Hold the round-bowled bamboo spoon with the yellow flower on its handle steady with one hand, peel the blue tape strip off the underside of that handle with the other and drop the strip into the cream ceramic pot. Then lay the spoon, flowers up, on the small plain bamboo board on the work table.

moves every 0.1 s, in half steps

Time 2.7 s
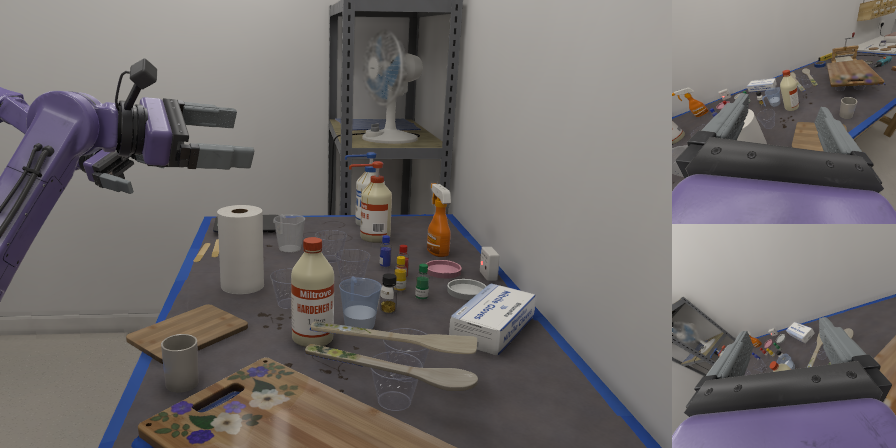C518 R467537460590513541534537414094e382593395 L399575568589512457455535418094e280540627

hold
R502504501499502502500
R507512504497504505500
R520528511494508510500
R532546518492514515500
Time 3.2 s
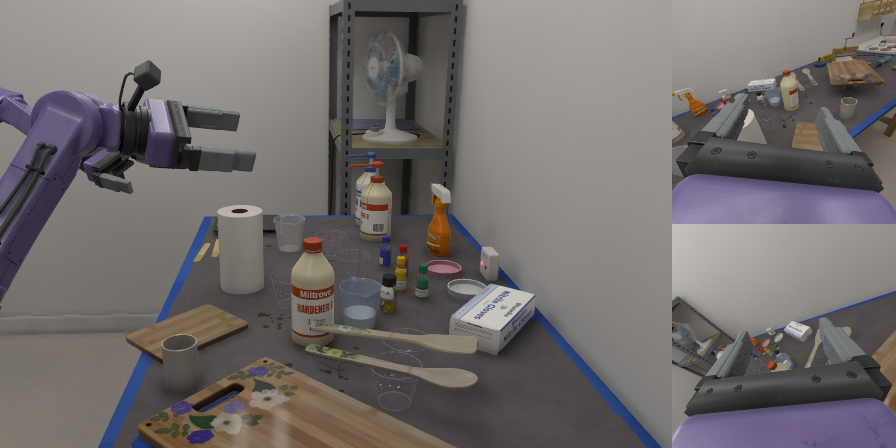C518 R469539461591516539531537413094e383591394 L399575568589512457455535418094e280540627

R542566523489520520500
R548584528486524525500
R548600530483528530500
R546610531482528530494
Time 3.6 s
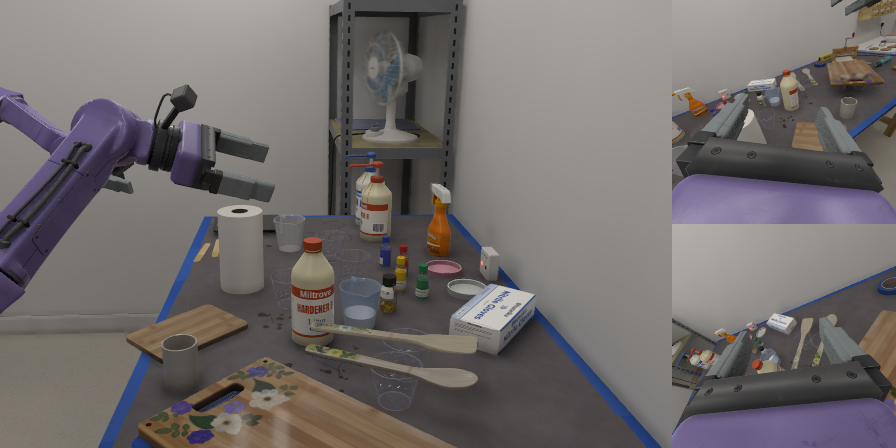C518 R475550465592529527517534408094e388583394 L399576568589512457455535418094e280539627

R540618530483528530500
R535624529483528530487
R531626529483528530500
R527628528483526528488
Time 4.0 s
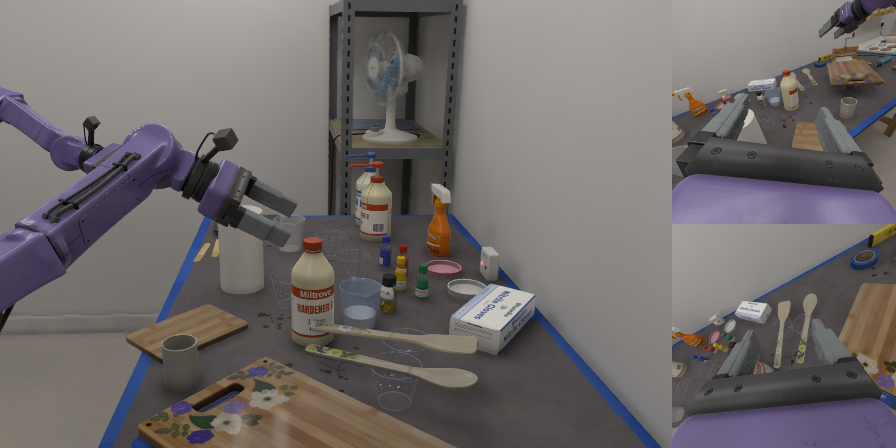C518 R483571470588547508495525403075e397572398 L399576568589512457455535418094e280539627

R520628526485524527500
R515630525486524525489
R512628521486524525500
R509626523488522524493
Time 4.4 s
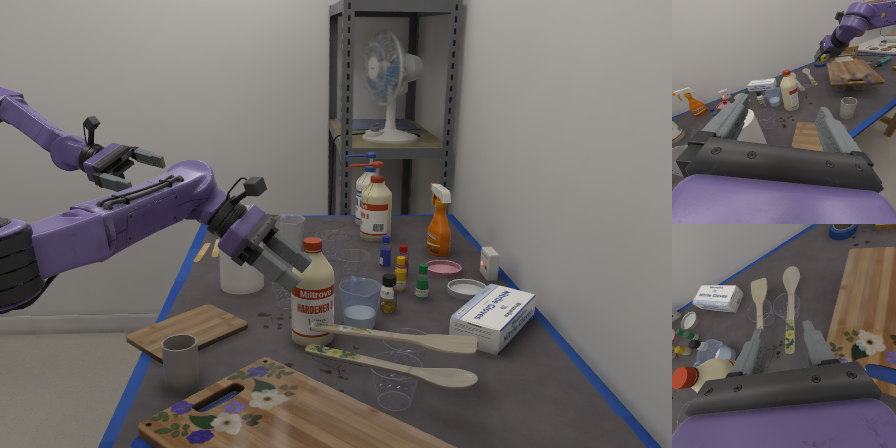C518 R487597475577562487474512404052e407563408 L399576568589512457455535418094e280539627

R505616519490518522500
R503604518490516517500
R501580512491512513500
R500554508494508510500
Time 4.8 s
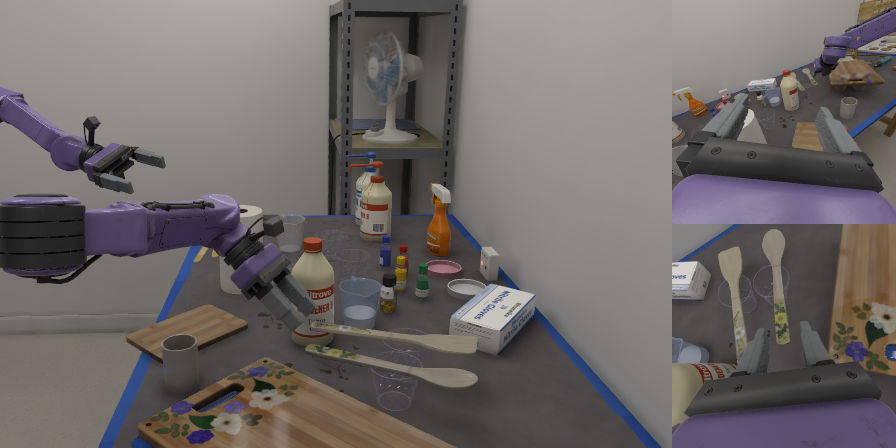C518 R488616479568569475463502407045e415559419 L400576568589512457455535418094e280539627

R499528504
R499512502501502502497
R498504501501500502497
R500500500500500500500
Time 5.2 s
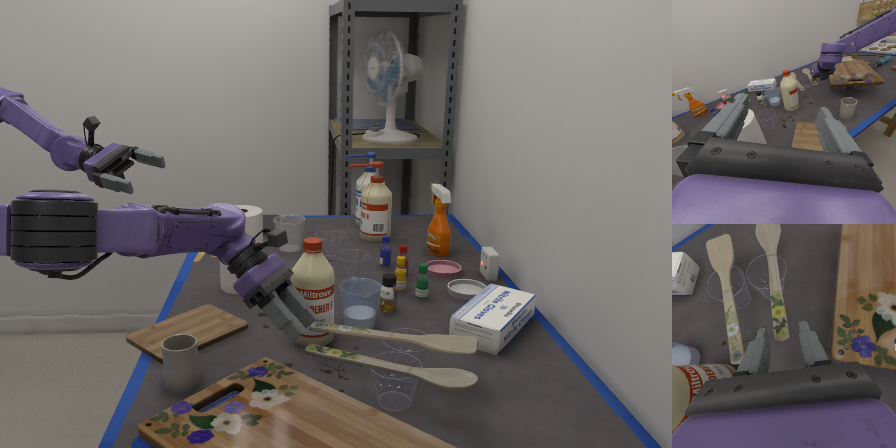C518 R488620479565571473462500408042e417559422 L399575568589512457455535418094e280539627

hold
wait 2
R504504505
R510508507
R518518505
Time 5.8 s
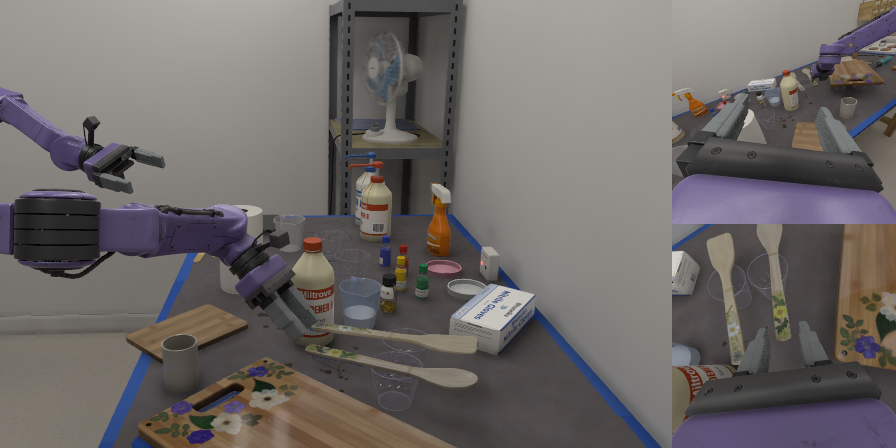C518 R489621480566570473462500408042e417559422 L399575568589512457455535418094e280540627

R525524499
R527528492
R528528488
R526528488
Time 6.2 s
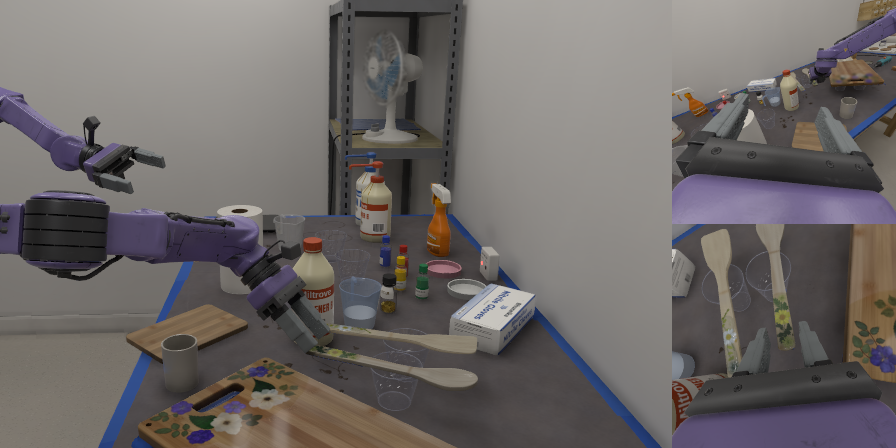C518 R494626479565571473461500408042e419560425 L400576568589512457455535418094e280539627

R526528488
R521524492
R515516494
R509510495
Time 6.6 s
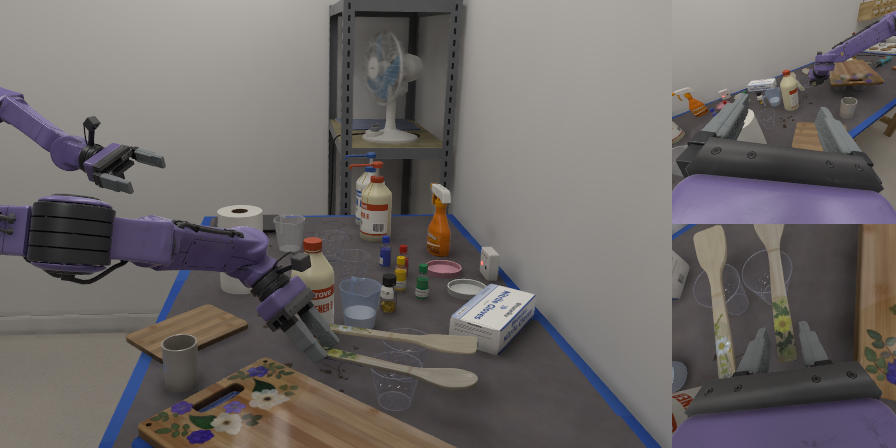C518 R497630477565570473461500408042e419561426 L400576568589512457455535418094e280539627

hold
hold
R500500500
R500500500500500500460
R500500500500500500460
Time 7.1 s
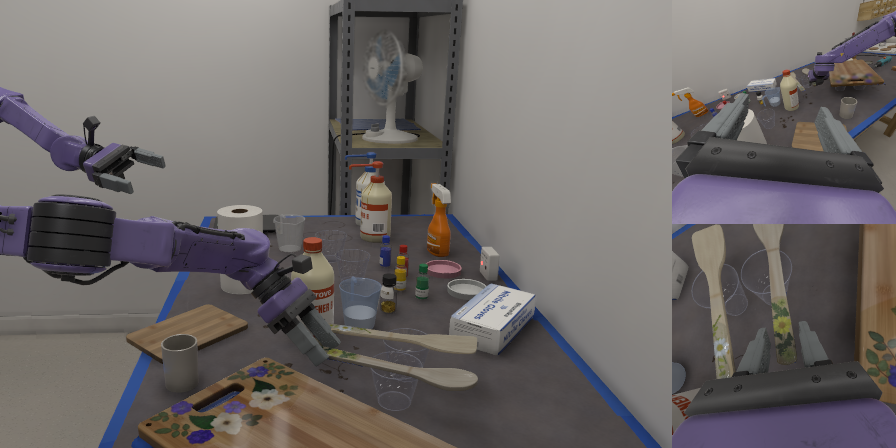C518 R498630477565570473462500408033e420562426 L399576568589512457455535418094e280540627

R500500500500500500466
hold
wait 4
R500490500
R500476500
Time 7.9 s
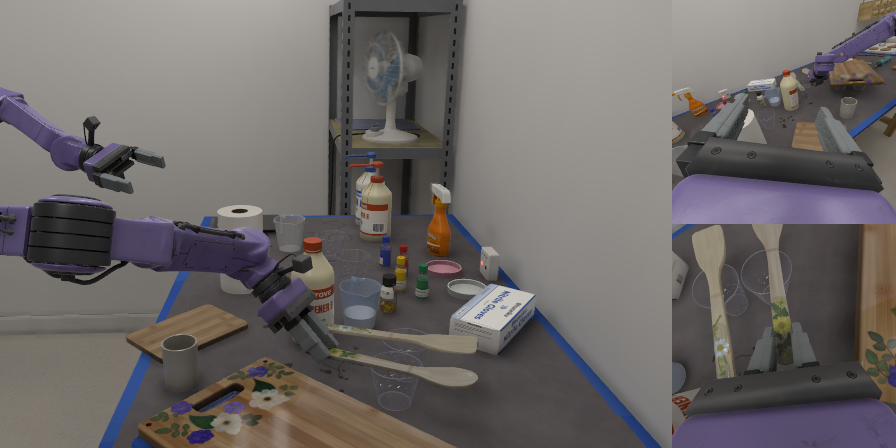C518 R498630477565571473462500408024e420562426 L400576568589512457455535418094e280540627

R499452502500498500500
R497432503498494501500
R492418509498486499500
R489416513496478499500
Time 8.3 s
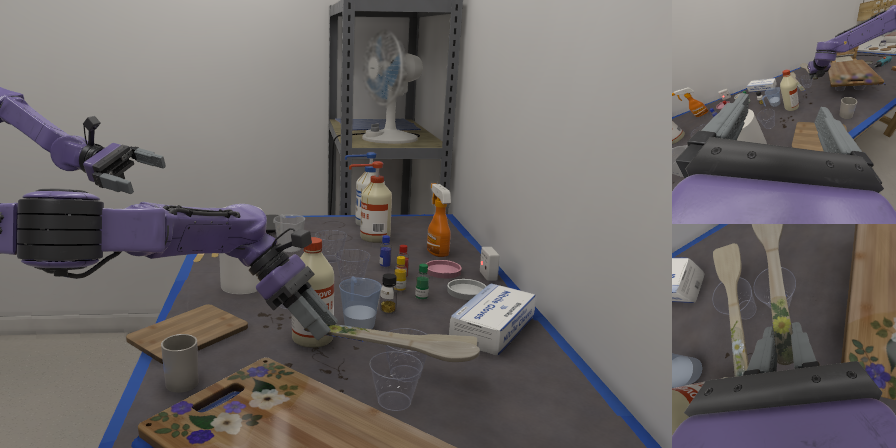C518 R497620478566571475465499406024e418559423 L400576568589512457455535418094e280540627

R483426521493468498500
R481436528491462498500
R480452531491458496500
R478460531491456496500
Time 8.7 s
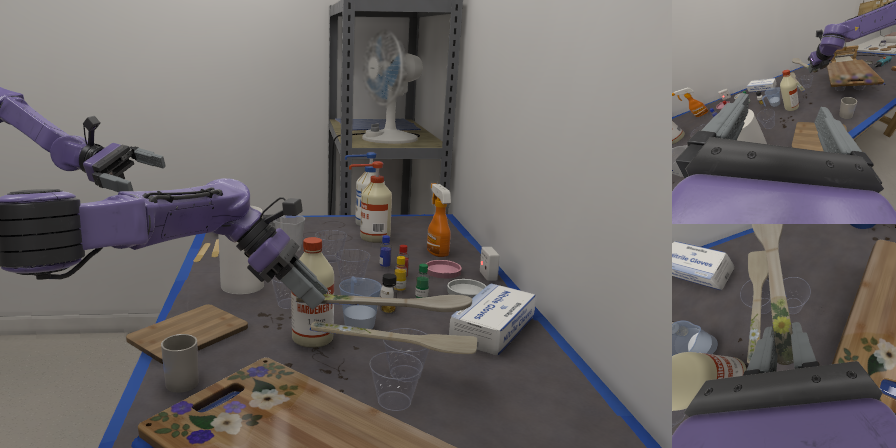C518 R494608482571569487486495401024e414557417 L399576568589512457455535418094e280540627

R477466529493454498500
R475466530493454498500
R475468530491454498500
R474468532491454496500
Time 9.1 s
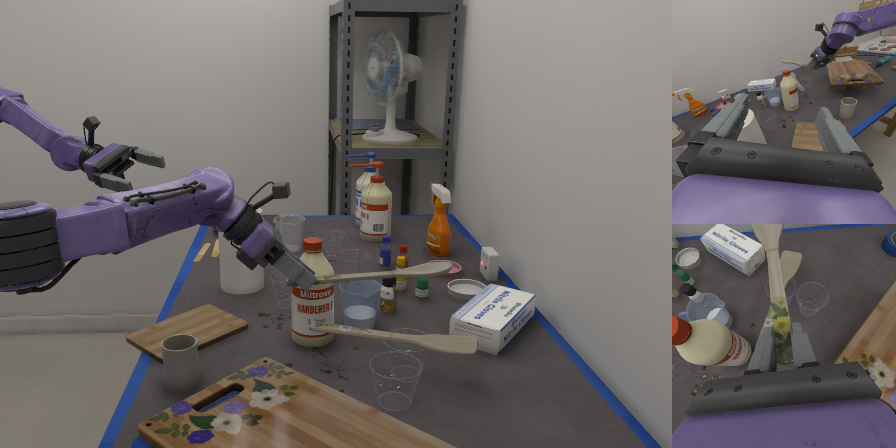C518 R490602488574568504514490402024e410560411 L400576568589512457455535418094e280540627

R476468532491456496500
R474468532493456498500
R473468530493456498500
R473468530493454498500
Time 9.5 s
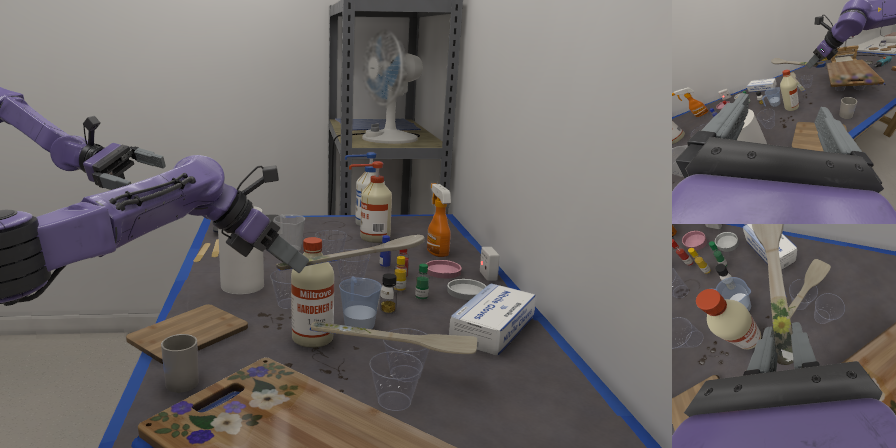C518 R484596494571567523544484411024e407562408 L400576568589512457455535418094e280540627

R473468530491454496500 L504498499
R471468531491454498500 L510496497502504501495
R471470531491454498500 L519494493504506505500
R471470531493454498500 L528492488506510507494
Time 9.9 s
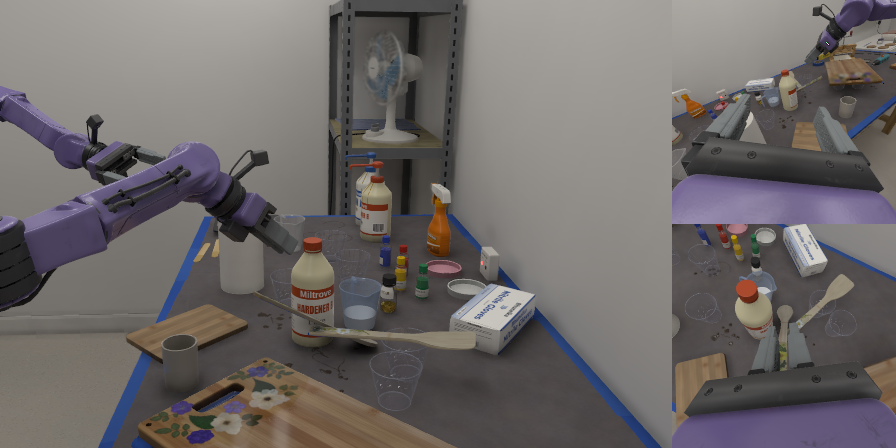C518 R479590499563568538566479428002e405563406 L402575567588514455453535419083e281540627

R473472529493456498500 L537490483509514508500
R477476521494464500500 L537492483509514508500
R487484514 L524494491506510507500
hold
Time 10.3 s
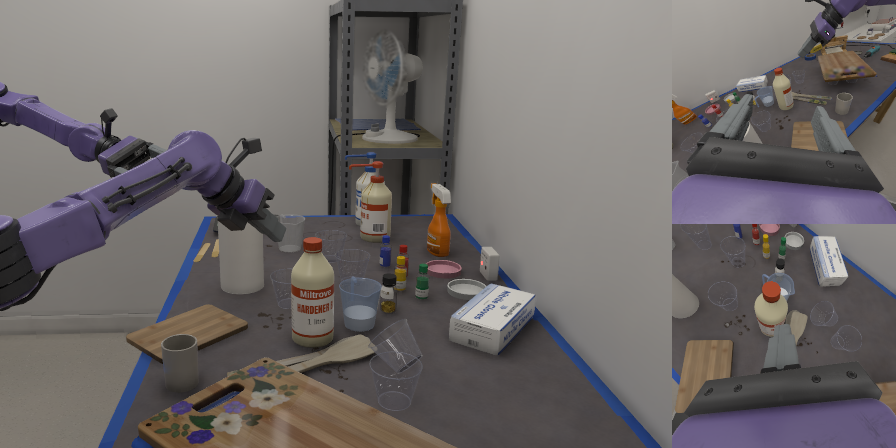C518 R476586503555569547579476443000e404563405 L407574565583520449445536425083e287545629

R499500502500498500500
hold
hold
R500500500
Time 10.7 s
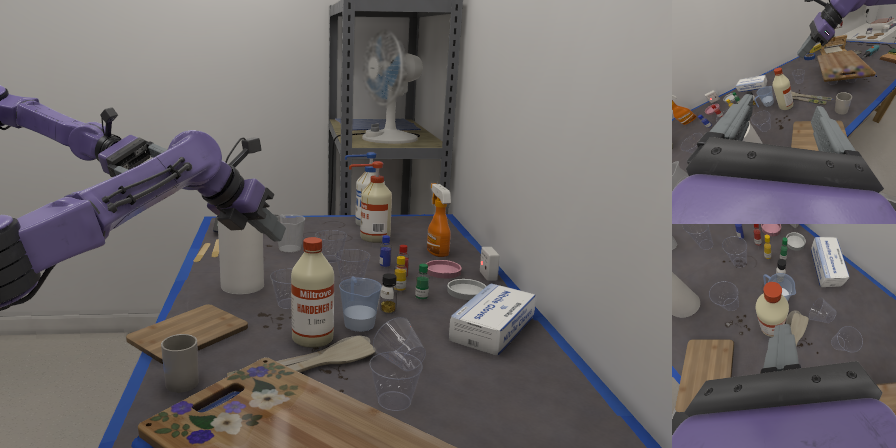C518 R476586503555569547579476443000e404563405 L407573565583520449445536425083e287547630

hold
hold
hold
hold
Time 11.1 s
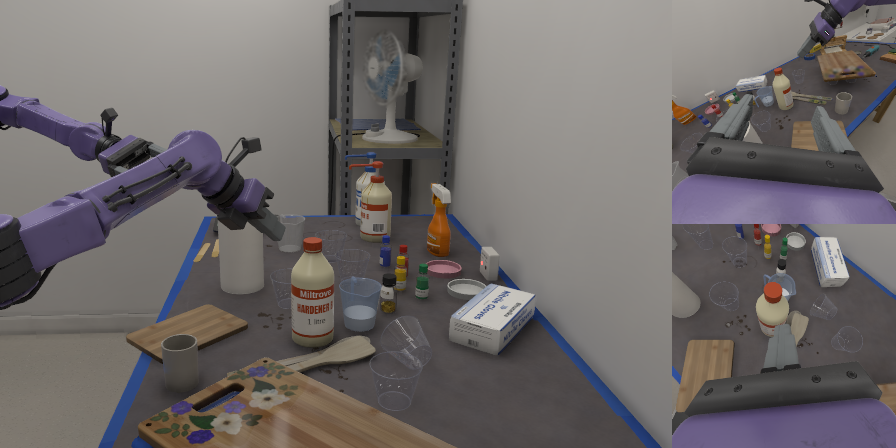C518 R476586503555569547579476443000e404563405 L407573565583520449445536425083e287547630

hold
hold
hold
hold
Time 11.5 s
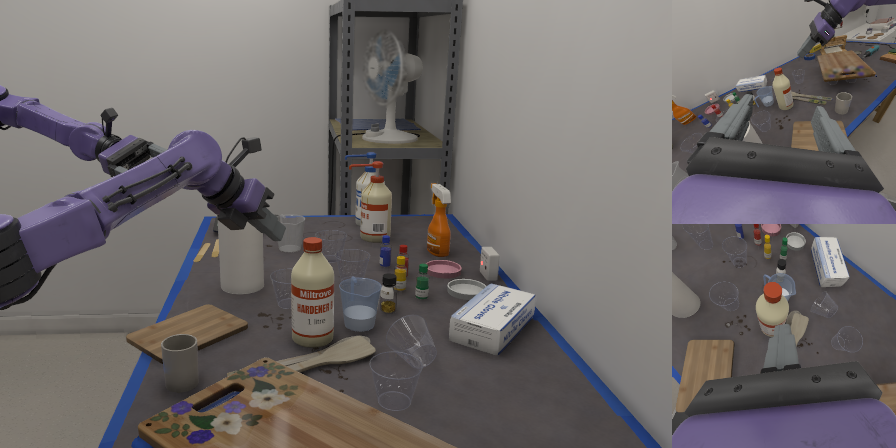C518 R476586503555569547579476443000e404563405 L407573565583520449445536425083e287547630

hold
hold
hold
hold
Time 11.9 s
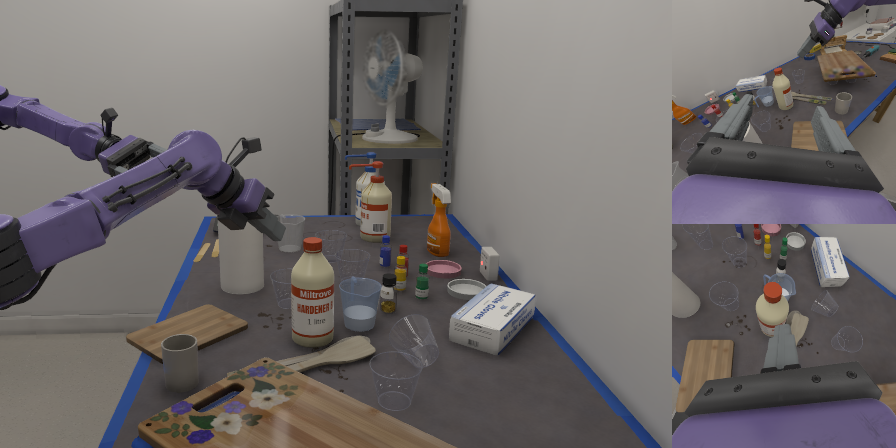C518 R476586503555569547579476443000e404563405 L407573565583520449445536425083e287547630

hold
hold
hold
R507504496502502501510
R519510493502506501525
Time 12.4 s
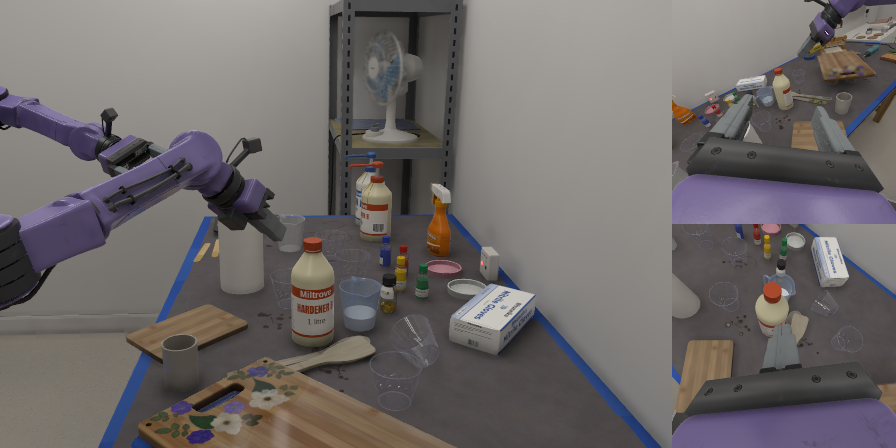C518 R476587503555569547578477443015e404563405 L407573565583520449445536425083e287547630

R535522484507514504500
R552532479510522506527
R570542474515530508500
R580550473517534510527
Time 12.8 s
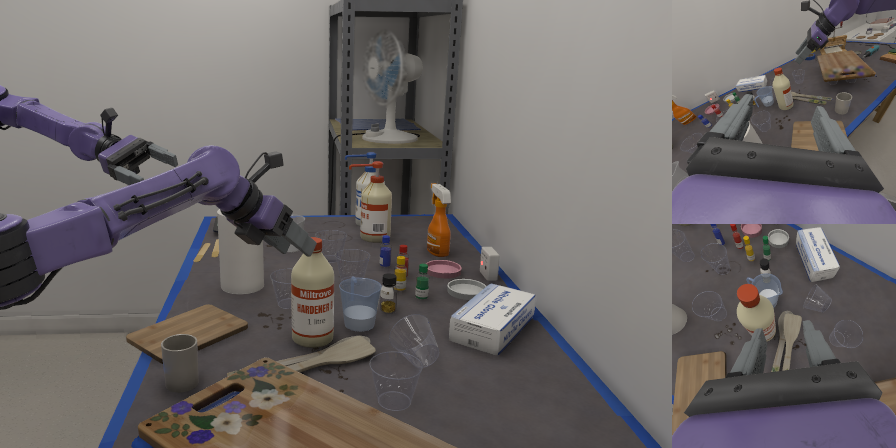C518 R486593499559568544570484431067e405562406 L407573565583520449445536425083e287547630

R587556475520536511500
R588560479520538511514
R587562485522538510500
R587564490520540511500
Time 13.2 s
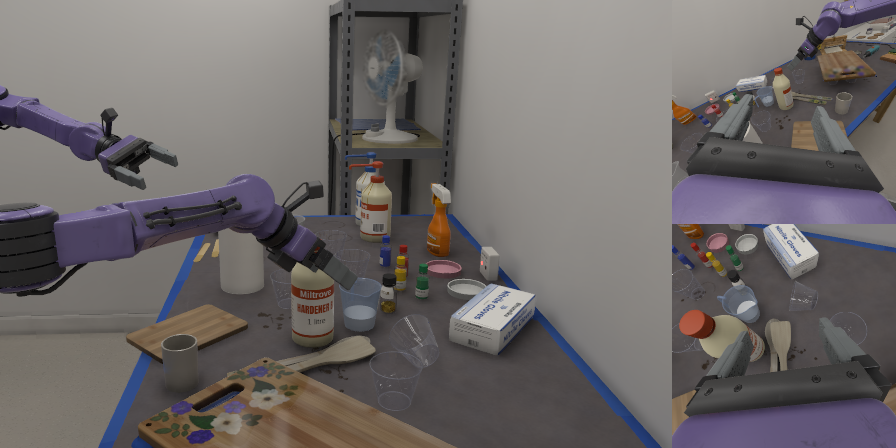C518 R502603496563567538553498416093e410560412 L407573565583520449445536425083e287547630

R584566497520540511500
R584566503520540511500
R582568510521538509500
R579566515519538509500
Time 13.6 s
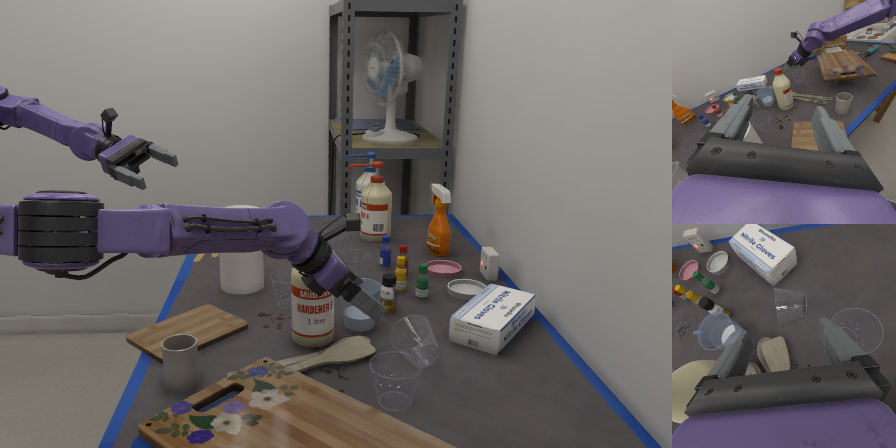C518 R517615496567568531532512406093e418559423 L407573565583520449445536425083e287547630

R569562518519534509500
R559554518515530508500
R542540517512522505500
R529526513507514502500
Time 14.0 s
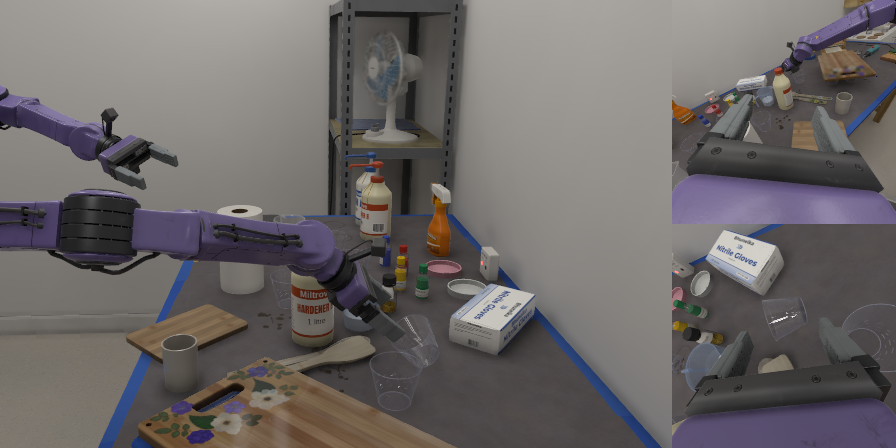C518 R527625500568569526514522403093e424563437 L407573565583520449445536425083e287547630

R514514506504508501500
hold
hold
hold
R503504503
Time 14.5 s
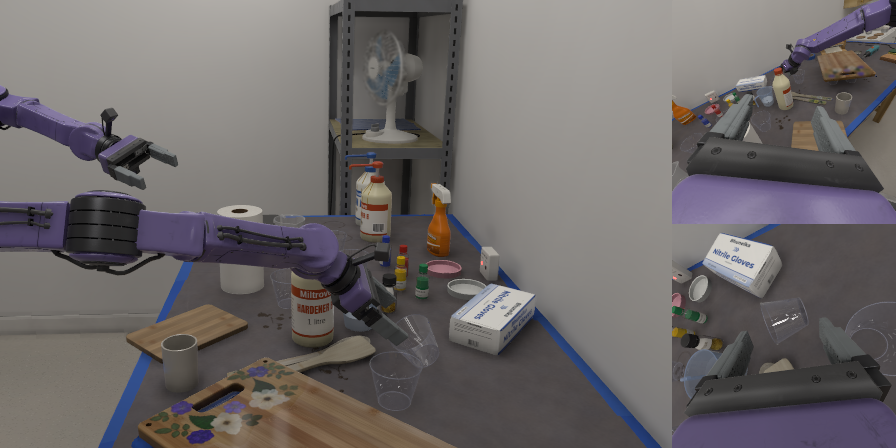C518 R528626500568569525512523403093e425564440 L407573565583520449445536425083e287547630

R509512504
R519526507
R526538509
R530542510
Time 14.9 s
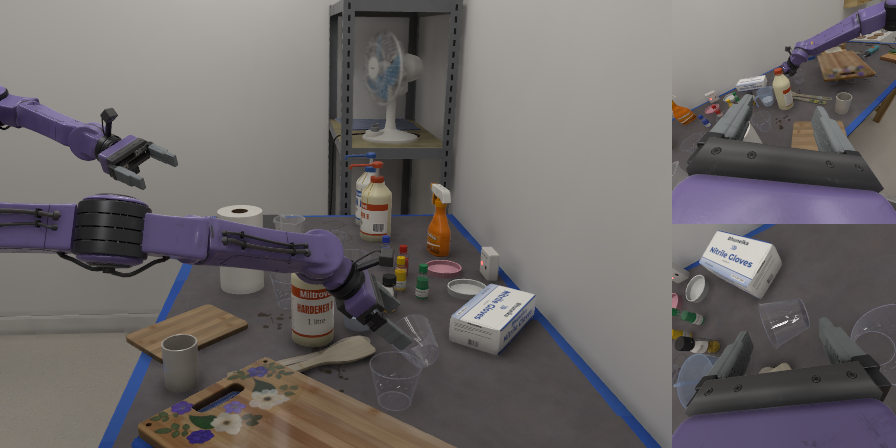C518 R531630501568569525512523403093e426566444 L407573565583520449445536425083e287547630

R528538511
R527532509
R527528509
R523522508
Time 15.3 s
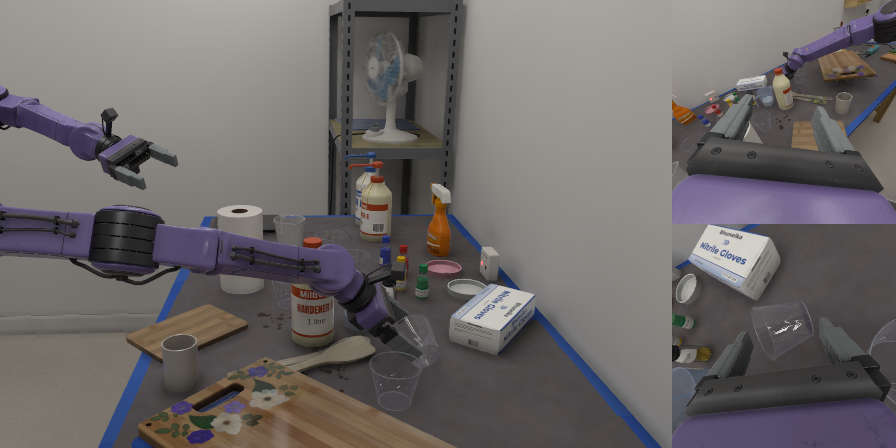C518 R535635503568569525512523403093e427573452 L407573565583520449445536425083e287547630

R516516506
R509510504
R506504500
R502502501
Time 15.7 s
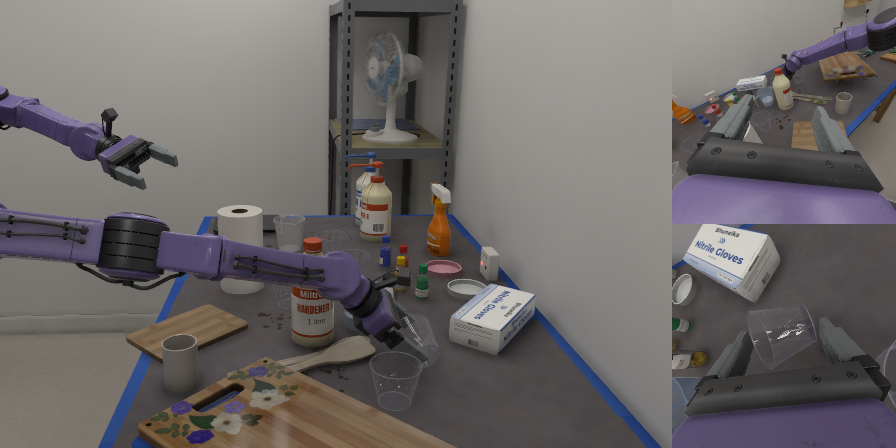C518 R538638504568569525512523403093e427577457 L407573565583520449445536425083e287547630

hold
hold
R500500500500500500497
R499500498500500500496
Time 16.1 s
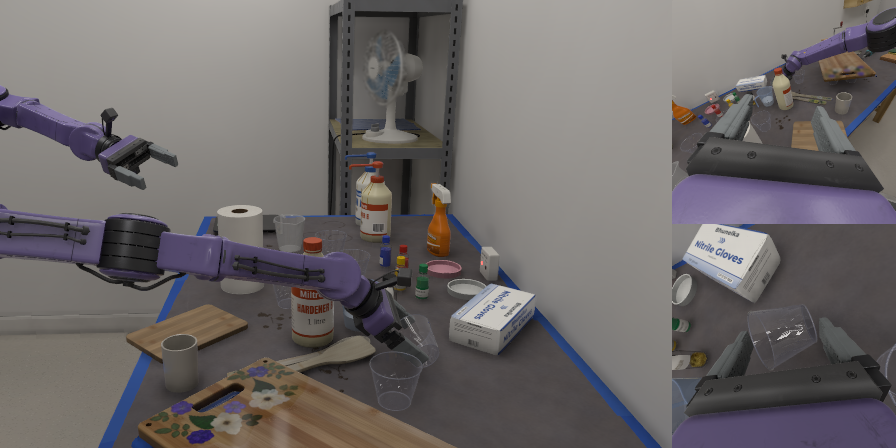C518 R538639504568569525512523403093e427577457 L407573565583520449445536425083e287547630

hold
R499498498500500500497
R500498500
R500498500500500500497
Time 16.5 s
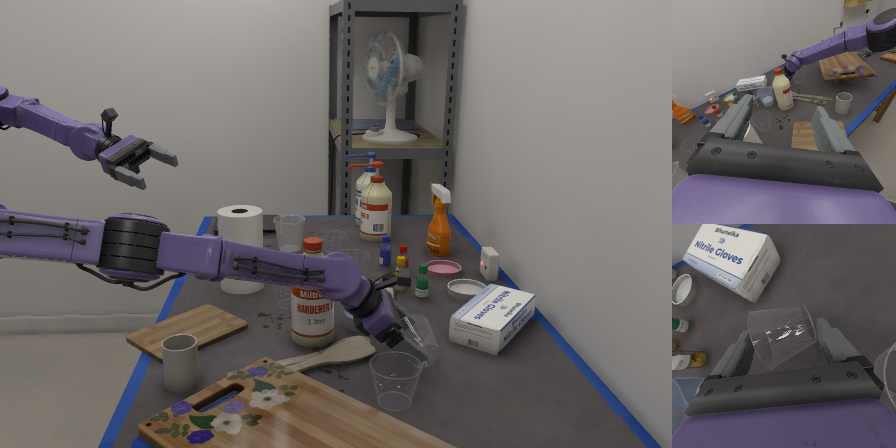C518 R538638504568569525512523403086e427577457 L407573565583520449445536425083e287547630

hold
R500500500500500500497
hold
R500500500500500500497
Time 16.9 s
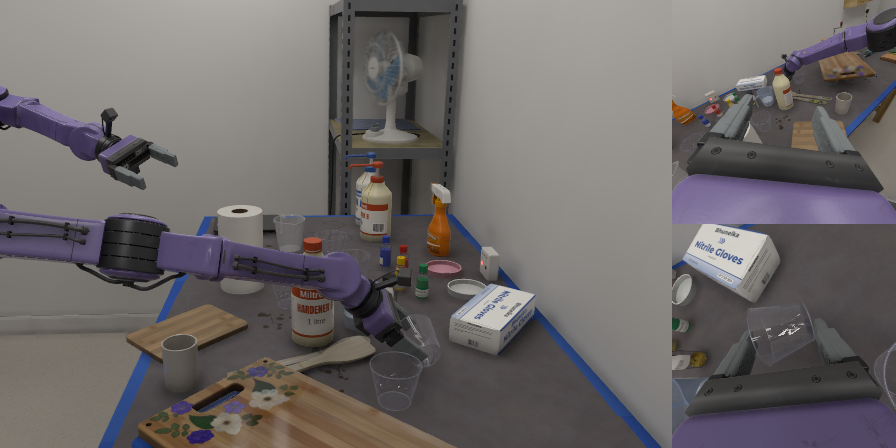C518 R538638504568569525512523403080e427577457 L407573565583520449445536425083e287547630

hold
R500500500500500500497
hold
R500500500500500500497
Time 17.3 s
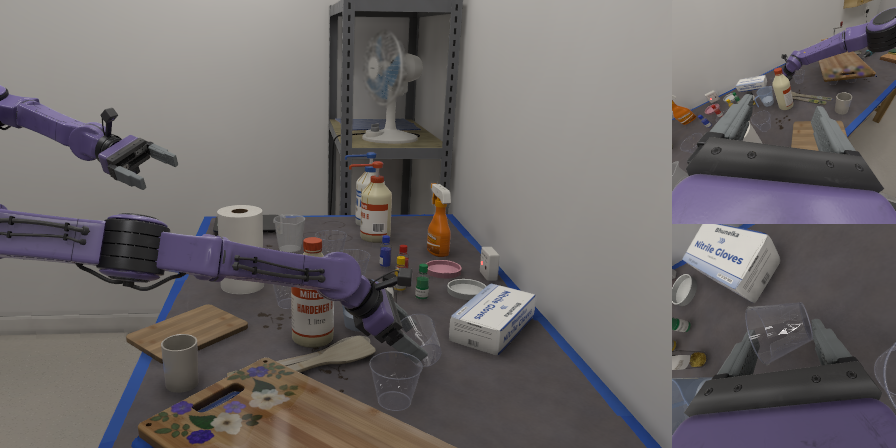C518 R538639504568569525512523403074e427577457 L407573565583520449445536425083e287547630

hold
hold
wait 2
R498494499
R496486499
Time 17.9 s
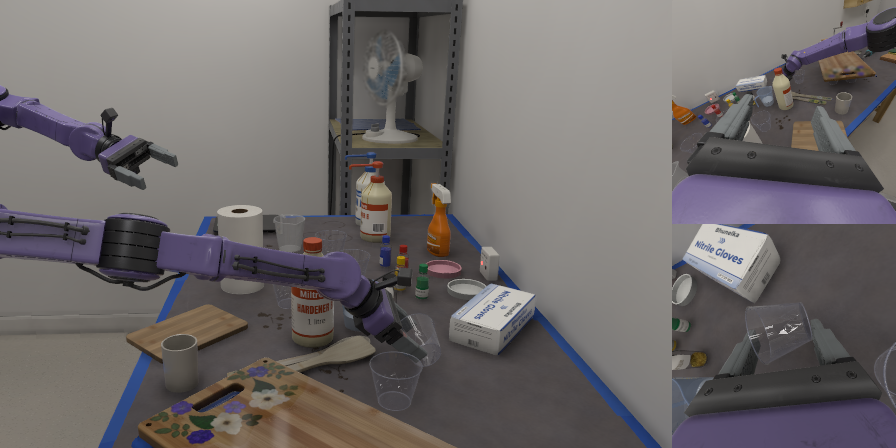C518 R538638504568569525512523403072e427577457 L407573565583520449445536425083e287547630

R491472496
R487462498
R484456494
R484456496
